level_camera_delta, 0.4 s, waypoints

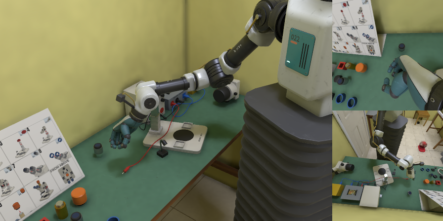R -208 720 939, -20 70 -69, -67 41 61, 8, tips 17 31 106, 18 63 108, 6 43 74, -10 40 66, -21 39 59. Base. Camera 1570, -2 51 86, 100 4 0

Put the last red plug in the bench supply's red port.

R506497508499500501501t500500500i500500500m499500500r500500499l500500500 B502501501
